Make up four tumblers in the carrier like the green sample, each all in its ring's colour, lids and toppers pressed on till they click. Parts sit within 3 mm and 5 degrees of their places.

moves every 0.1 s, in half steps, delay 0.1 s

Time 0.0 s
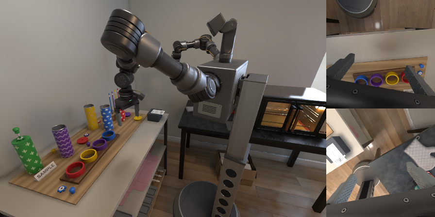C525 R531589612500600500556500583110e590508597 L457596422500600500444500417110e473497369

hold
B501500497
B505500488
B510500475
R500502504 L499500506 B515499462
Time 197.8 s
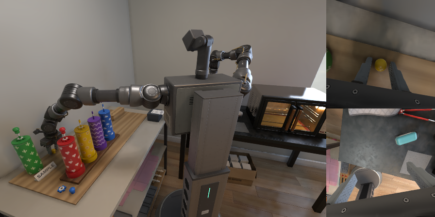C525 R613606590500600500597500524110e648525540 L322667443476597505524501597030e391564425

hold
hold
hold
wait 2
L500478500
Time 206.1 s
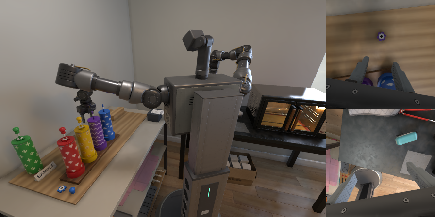C525 R614606590500600500597500524110e648525540 L366634485483598512559500581051e395541423

L445586528501508502500e492530572
L454570525501508502500e499512577
L466554522501508502500e501514564
L479530516e501512535
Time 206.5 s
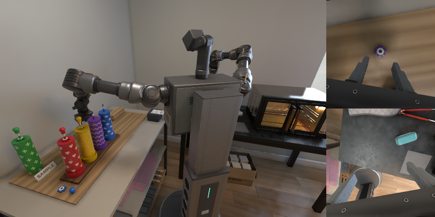C525 R613606590500600500597500524110e648525540 L356652490484598513563500577051e393548438

L490510506
L498500501
hold
hold
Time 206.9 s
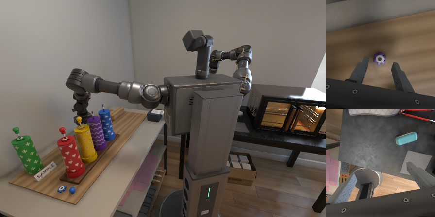C525 R613606591500600500597500524110e648525540 L353656492484598514565500576051e393549442

L500520500500502500500
L500542500
L499554498499504498500
L499550498
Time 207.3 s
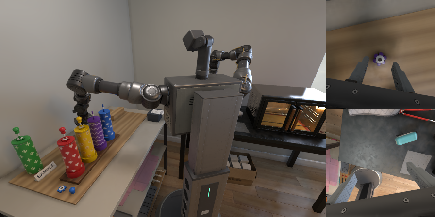C525 R614606590500600500597500524110e648525540 L353660492484598514566500575051e393551444

L500538500
L500520500
L501506502
hold
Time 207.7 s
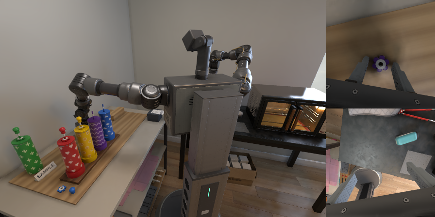C525 R613606591500600500597500524110e648525540 L353668492485598513567500575051e393556448

hold
L500500500500500500479
hold
hold
hold
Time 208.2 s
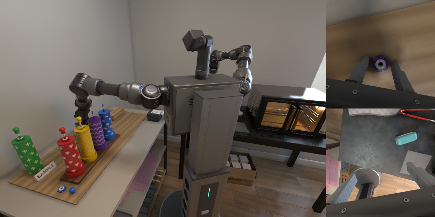C525 R613606590500600500597500524110e648525540 L353669492485598514567500575047e393556448

hold
hold
L500500500500500500495
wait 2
L502474499
L502448496
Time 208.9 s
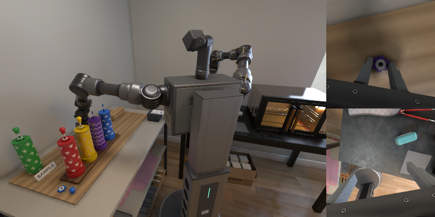C525 R614606590500600500597500524110e648525540 L353668492485598513567500575034e393556448

L516426485
L531420471500500500500
L539416465e506450425
L542416461e512444430
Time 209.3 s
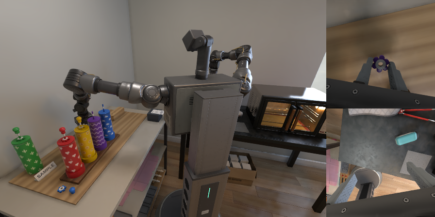C525 R614606591500600500597500524110e648525540 L357653489484598514567500574034e393548438

L543416460e518438436
L547410455497502499500e527428438
L550404451e536416441
L553400449e546410442
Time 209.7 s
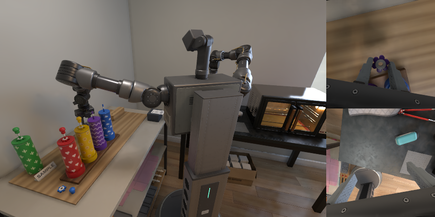C525 R613606591500600500597500524110e648525540 L366635481484598514568500574034e396536424

L553400449e553412442
L551400450e559418443
L551398450499502498500e565420442
L551402450e570426443
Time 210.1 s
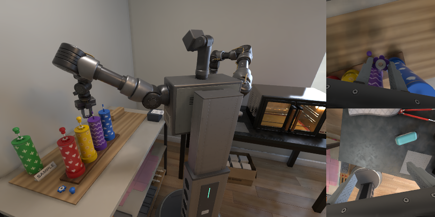C525 R614606590500600500597500524110e648525540 L377615471484598514568500574034e407519411

L551400450e575434442
L551402453e566460432
L552416452e547494422
L556444447e532518417
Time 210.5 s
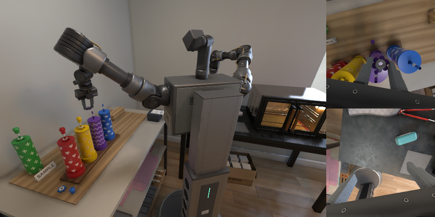C525 R614606591500600500597500524110e648525540 L387595461484598515568500573034e421507398

L555476448499502498500e519534426
L546504456e508536442
L531516471e503526467
L516512488
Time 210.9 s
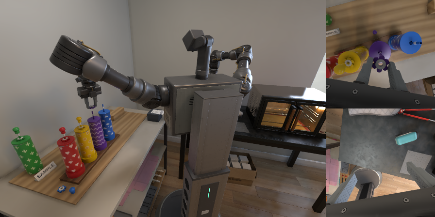C525 R614606590500600500597500524110e648525540 L397591451485598515569500572034e426512383

hold
hold
hold
hold
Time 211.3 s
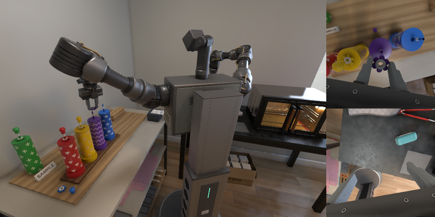C525 R614606591500600500597500524110e648525540 L399592451485598514569500573034e426514382

L485508510
L474516522
L477520520
L486518511
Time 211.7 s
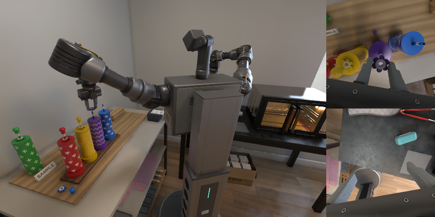C525 R614606590500600500597500524110e648525540 L395594453485598514569500572034e423515384

L497516502
L502512499501500502500
L502512499
L500512500
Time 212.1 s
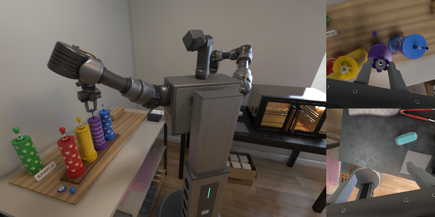C525 R614606590500600500597500524110e648525540 L394597454485598514569500573034e420517385

L498510501
hold
hold
hold
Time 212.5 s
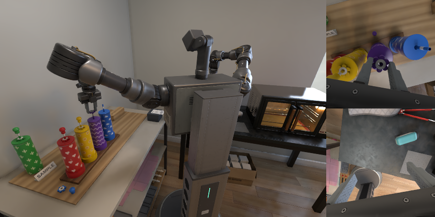C525 R613606591500600500597500524110e648525540 L394599454485598514569500573034e420518385

hold
hold
L501522502
L500542500
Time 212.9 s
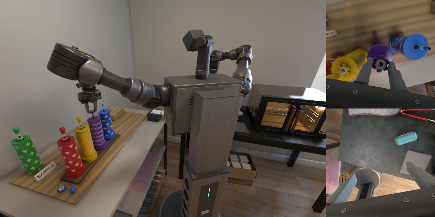C525 R614606590500600500597500524110e648525540 L394599454485598514569500573034e420518385

L500550500
L499546498
L500534500
L500520500
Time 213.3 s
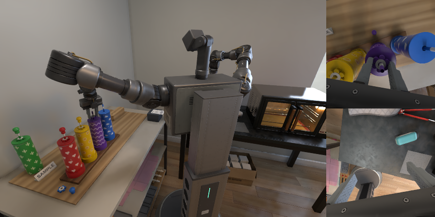C525 R613606590500600500597500524110e648525540 L394609454485598514569500573034e416523386

hold
hold
L500500500
hold
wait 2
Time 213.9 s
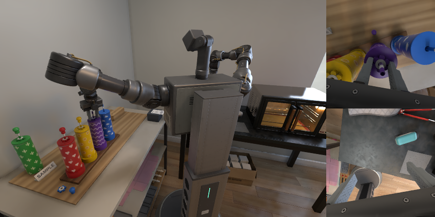C525 R614606590500600500597500524110e648525540 L394611454485598514569500573034e415524386

L501500502500500500513
hold
hold
hold
L500496500
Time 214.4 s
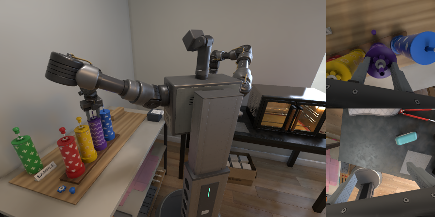C525 R614606590500600500597500524110e648525540 L394611454485598514569500573047e414524386

L500476500
L500452500
L498430501499500498500
L494420502495500496495
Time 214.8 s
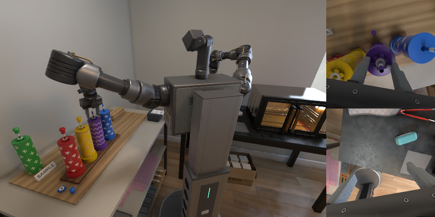C525 R613606590500600500597500524110e648525540 L394606454485598515569500573047e416522386

L477436505489500490500
L458464513484500482500
L444494517479500475500e471468599
L440518517477500475500e471468618
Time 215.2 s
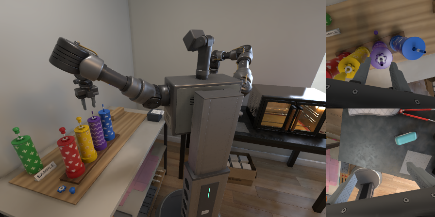C525 R614606590500600500597500524110e648525540 L390593455491599508569500572042e418513393

L450550515481500481500e465494605
L466576510485500488500
L476596503490500492500
L479606501493500493500
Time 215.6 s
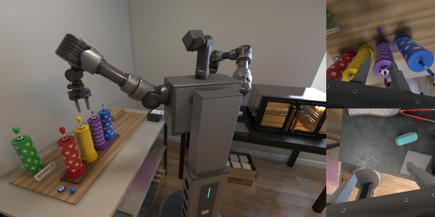C525 R613607591500600500597500524110e648525540 L380602459506600494569500573042e411512413

L483612504496500493500
L484614505494500494500
L484610505494500494500
L486608504494498494500
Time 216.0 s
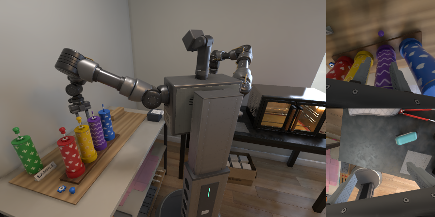C525 R613606590500600500597500524110e648525540 L376625459512599489569500572042e401526422

L486608504495498496500
L485602503495500496500
L487582501495500496500
L491558501
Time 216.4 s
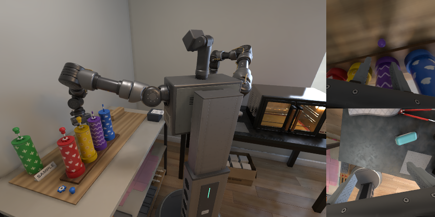C525 R614606590500600500597500524110e648525540 L373647460516598485568500573042e394542430

L497528502
hold
hold
L502500499
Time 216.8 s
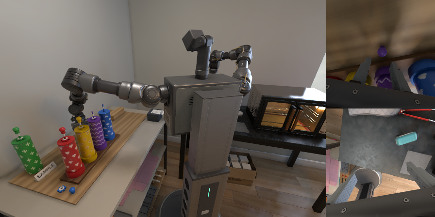C525 R613606591500600500597500524110e648525540 L372654460517597484568500573042e393547435

hold
L500512500499500498500
L500530500
L501546502
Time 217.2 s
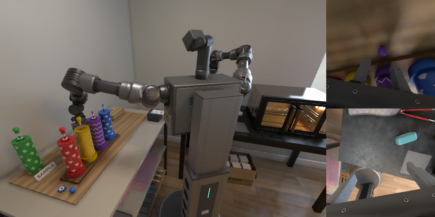C525 R613606590500600500597500524110e648525540 L372655460517597484568500573042e393547435

L499554503500502500500
L498546501
L500528500
L500514500
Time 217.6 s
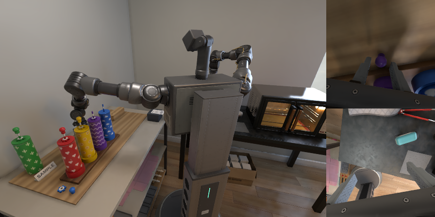C525 R613606590500600500597500524110e648525540 L372665460518597483569500572042e392553440

hold
hold
hold
L500500500500500500474
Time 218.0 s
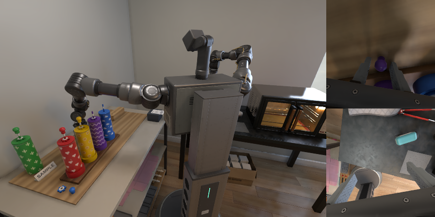C525 R614606590500600500597500524110e648525540 L372667460517597483569500572042e392554440

hold
hold
hold
hold
hold
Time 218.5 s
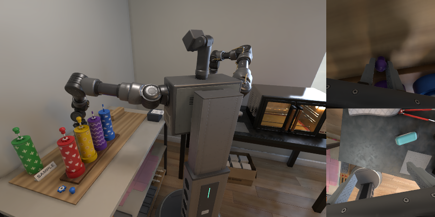C525 R614606590500600500597500524110e648525540 L372667460517597483569500572024e392554440

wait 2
L500478500
L500454500
L506426498
L512408497
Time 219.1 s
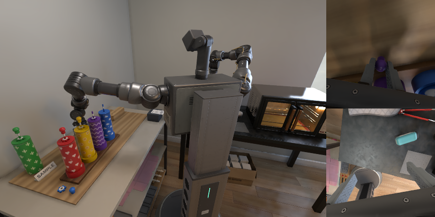C525 R613606591500600500597500524110e648525540 L372663461517597483569500572024e392551438

L515394497
L516392495
L517394494
L517394494
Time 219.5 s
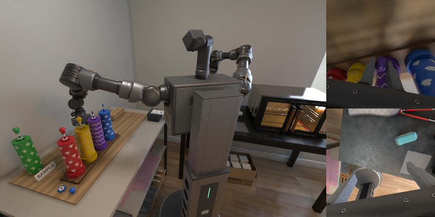C525 R614606590500600500597500524110e648525540 L374642460517597484569500572024e395539431

L516392495
L516392495
L516394495e541420497
L518394495e547418503
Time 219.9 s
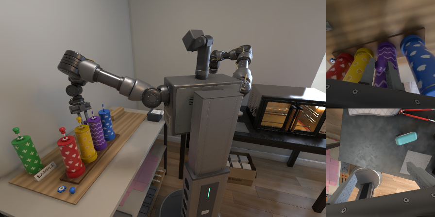C525 R613606590500600500597500524110e648525540 L378621459517597483569500572024e401525426

L523396495
L531400492
L548418486e551438476
L565442479e552444466
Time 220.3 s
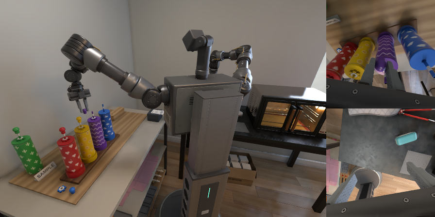C525 R614606591500600500597500524110e648525540 L382599458517597483569500573024e411509425

L562466479
L547486484
L523498492
L506502498
